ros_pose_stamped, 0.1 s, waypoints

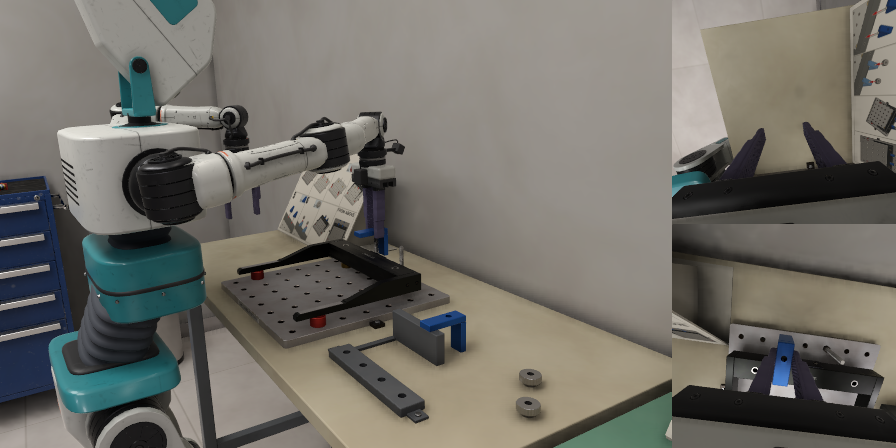R 593 -12 972, 0 0 -100, -6 -100 0, 27. L 388 324 996, 0 0 -100, 100 -5 0, 69. Base. Camera -185 -1121 1337, 50 83 -24, 85 -53 -5
right_pose: {position: {x: 0.5932, y: -0.0123, z: 0.9720}, orientation: {x: 1.000, y: -0.029, z: 0.001, w: 0.001}}
right_gripper: {position: 0.0273}
left_pose: {position: {x: 0.3879, y: 0.3242, z: 0.9963}, orientation: {x: 0.725, y: 0.689, z: 0.001, w: 0.001}}
left_gripper: {position: 0.0694}
base: {forward: 0.0000, left: 0.0000, turn_left: 0.000}

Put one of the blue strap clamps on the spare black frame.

right_pose: {position: {x: 0.5936, y: -0.0131, z: 0.9462}, orientation: {x: 1.000, y: -0.029, z: 0.001, w: 0.001}}
right_gripper: {position: 0.0173}
left_pose: {position: {x: 0.3880, y: 0.3243, z: 0.9963}, orientation: {x: 0.727, y: 0.686, z: -0.004, w: -0.004}}
